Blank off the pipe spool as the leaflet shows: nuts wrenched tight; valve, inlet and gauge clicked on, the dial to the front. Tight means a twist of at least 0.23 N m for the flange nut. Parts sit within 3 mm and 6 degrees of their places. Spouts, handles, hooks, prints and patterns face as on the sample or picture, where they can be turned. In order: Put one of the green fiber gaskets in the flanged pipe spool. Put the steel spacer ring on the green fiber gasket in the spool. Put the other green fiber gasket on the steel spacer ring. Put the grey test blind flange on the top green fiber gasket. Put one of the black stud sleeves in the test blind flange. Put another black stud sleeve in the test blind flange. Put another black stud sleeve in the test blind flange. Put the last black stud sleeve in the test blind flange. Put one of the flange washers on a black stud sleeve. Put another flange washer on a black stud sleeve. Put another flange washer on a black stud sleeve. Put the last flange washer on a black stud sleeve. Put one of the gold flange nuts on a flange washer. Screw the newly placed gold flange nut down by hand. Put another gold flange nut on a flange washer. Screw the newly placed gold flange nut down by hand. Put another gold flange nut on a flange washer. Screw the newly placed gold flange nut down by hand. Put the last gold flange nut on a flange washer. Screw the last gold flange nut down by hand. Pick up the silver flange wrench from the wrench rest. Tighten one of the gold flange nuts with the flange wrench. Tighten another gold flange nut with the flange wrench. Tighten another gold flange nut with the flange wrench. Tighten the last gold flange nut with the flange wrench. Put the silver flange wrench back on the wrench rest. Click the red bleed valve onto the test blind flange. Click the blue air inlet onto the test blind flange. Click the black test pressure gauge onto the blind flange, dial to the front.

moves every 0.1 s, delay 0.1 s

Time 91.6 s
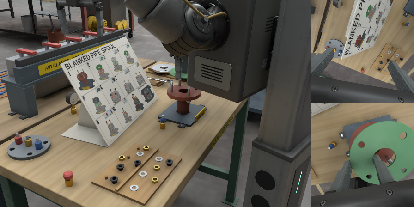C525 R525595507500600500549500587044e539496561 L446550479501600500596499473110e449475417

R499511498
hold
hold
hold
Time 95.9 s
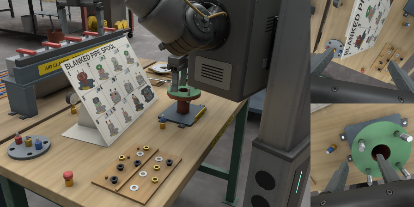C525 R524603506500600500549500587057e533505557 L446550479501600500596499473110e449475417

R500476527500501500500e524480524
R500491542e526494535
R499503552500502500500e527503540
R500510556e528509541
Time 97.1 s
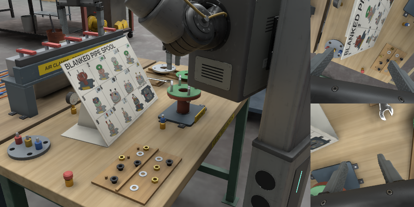C525 R521604564500600500554500584060e565506594 L446550479501600500596499473110e449475417

R492511555e512507509
R490511555501502501500
R489510555
R488510554501502500500
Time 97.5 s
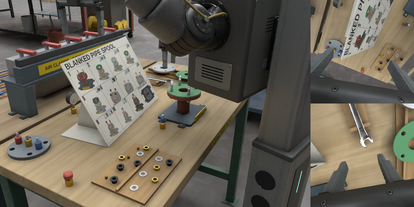C525 R517608587500600500556500583060e570509598 L446550479501600500596499473110e449475417

R487510555
R485511554500502500500
R485511554e482525496
R486512551501501501500e478532494
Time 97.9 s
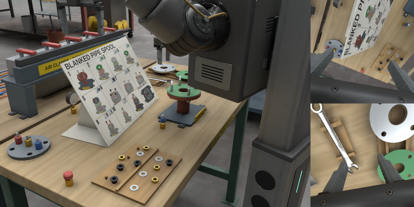C525 R511613610501600499558500581060e567516598 L446550479501600500596499473110e449475417

R488513545501502500500
R491517533
R494521516e482529491
R497519504
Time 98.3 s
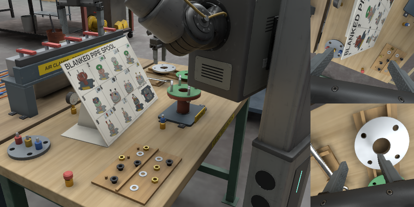C525 R507619627501600500560500580060e557528594 L446550479501600500596499473110e449475417

R499510500
R500502500
hold
hold
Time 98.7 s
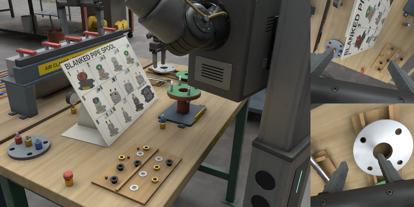C525 R507623627500600500560500580060e555534592 L446550479501600500596499473110e449475417

R500506502
R501512504500499500500
R502514503
R501512501
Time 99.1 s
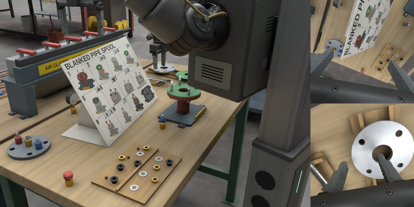C525 R507626628501600500559500581060e554536592 L446550479501600500596499473110e449475417

R500510500
R500509499
R500506499
hold
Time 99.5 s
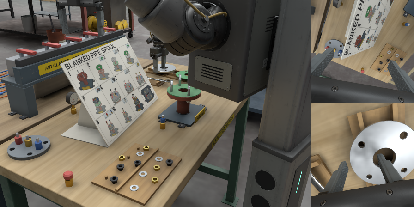C525 R507630628501600500559500581060e554539591 L446550479501600500596499473110e449475417

hold
R500500500500500501460
R500499500500500501460
R500499500500500500460
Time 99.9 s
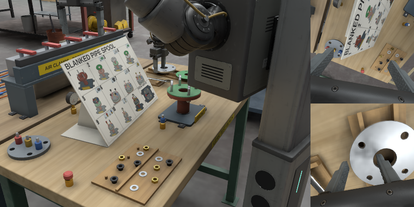C525 R507630628500600500559500581049e554539592 L446550479501600500596499473110e449475417

R500499500500500500460
R500499500500500500490
R500499500500500500490
R500499500500500500490
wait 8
R500488500
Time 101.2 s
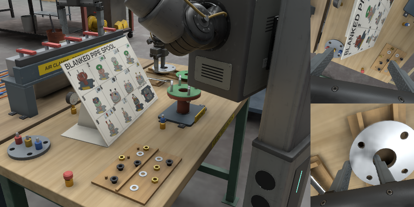C525 R507630628500600500559500581045e554539592 L446550479501600500596499473110e449475417

R501479497
R503475487
R506478472
R507484459
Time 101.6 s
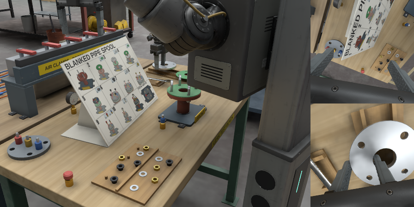C525 R508624625500600499559501581045e558534594 L446550480501600500596499473110e449475417

R508490452
R509496451
R508498456
R506502470
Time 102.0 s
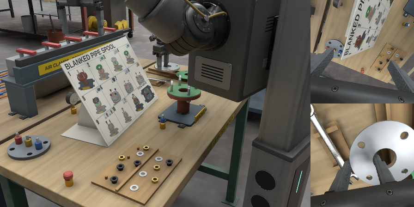C525 R511622606499600500559501581045e567529600 L446550479501600500596499473110e449475417

R503506484
R501504494
hold
hold
